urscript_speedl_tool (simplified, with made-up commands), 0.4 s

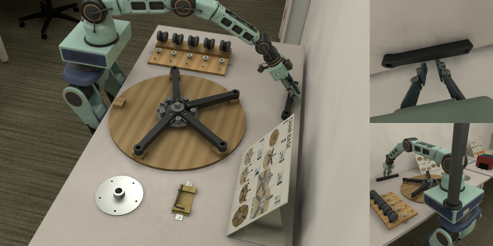R 493 1077 1291, 60 79 -15, 24 0 97, 30. Base. Camera 1116, 1 70 71, 100 -1 0

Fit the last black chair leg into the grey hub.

speedl(in_tool([0.013, 0.001, -0.010, 0.00, 0.00, 0.00]), a=5)
rq_move(200)
set_base([0.000, 0.000, 0.000])
